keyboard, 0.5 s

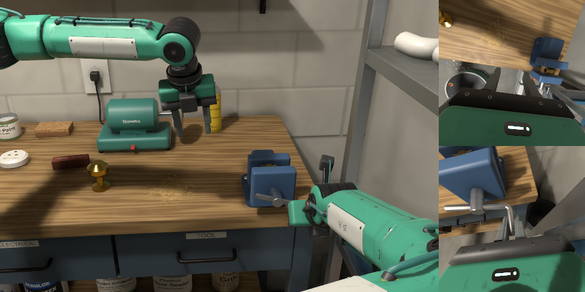R 184 554 721, -5 70 71, 100 0 7, 12. L -57 380 812, 8 97 24, 99 -11 7, 50. Camera 597, 0 46 89, 100 0 0

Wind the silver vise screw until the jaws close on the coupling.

R> a72 f27 s3 x3 L> a2
